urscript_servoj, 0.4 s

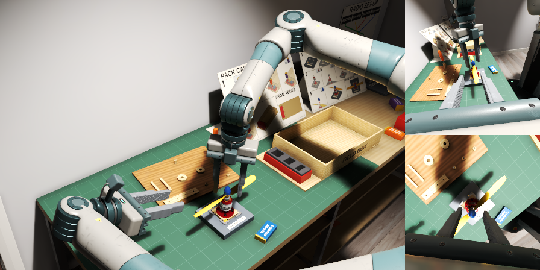R joints 96 30 -112 112 -93 70 166, 542 -118 114, 0 0 -100, -100 -10 0, 56. L joints 57 16 -38 52 -71 105 -87, 646 49 183, -47 -80 -37, -86 51 0, 45. Torso joints 749. Base. Camera 392 681 835, 23 -80 -56, -95 -31 5
servoj([1.6722, 0.5220, -1.9580, 1.9483, -1.6173, 1.2216, 2.8895]) # right
rq_move(143) # right
servoj([1.0028, 0.2765, -0.6582, 0.9131, -1.2380, 1.8329, -1.5243]) # left
rq_move(166) # left
set_torso([0.749])
set_base([0.000, 0.000, 0.0000])

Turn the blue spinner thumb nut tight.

servoj([1.6868, 0.5254, -1.9485, 1.9531, -1.5999, 1.2333, 2.8852]) # right
set_base([0.000, 0.000, 0.0002])
